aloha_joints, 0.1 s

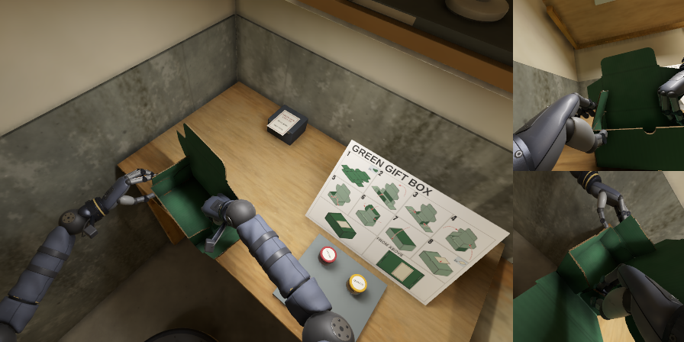R joints 58 23 -77 86 66 -51 -20, 539 25 898, 12 -4 -99, 24 97 -1, 0, tips 18 41 123, 23 53 126, 5 51 123, -12 47 121, -24 50 109. L joints -9 17 11 100 101 -34 -55, 528 250 937, 59 -60 -54, -71 -6 -70, 45, tips 16 -33 123, 19 -99 126, 4 -87 125, -12 -91 122, -28 -93 108. Torso joints 772. Base. Camera 242 -206 1714, 53 20 -83, 40 -92 3
[-0.156, 0.294, 0.194, 1.744, 1.769, -0.597, -0.952, 0.47, 0.016, -0.033, 0.123, 0.019, -0.099, 0.126, 0.004, -0.087, 0.125, -0.012, -0.091, 0.122, -0.028, -0.093, 0.108, 1.018, 0.393, -1.336, 1.494, 1.156, -0.891, -0.354, 0.00, 0.018, 0.041, 0.123, 0.023, 0.053, 0.126, 0.005, 0.051, 0.123, -0.012, 0.047, 0.121, -0.024, 0.050, 0.109, 0.772, 0.000, 0.000, 0.000]

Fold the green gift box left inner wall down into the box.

[-0.147, 0.286, 0.196, 1.718, 1.780, -0.609, -0.978, 0.45, 0.015, -0.034, 0.123, 0.020, -0.099, 0.127, 0.004, -0.087, 0.125, -0.012, -0.091, 0.122, -0.027, -0.092, 0.108, 0.971, 0.393, -1.395, 1.602, 0.764, -0.890, -0.070, 0.00, 0.017, 0.056, 0.117, 0.020, 0.042, 0.121, 0.005, 0.048, 0.122, -0.012, 0.045, 0.120, -0.027, 0.051, 0.109, 0.771, 0.000, 0.000, 0.000]
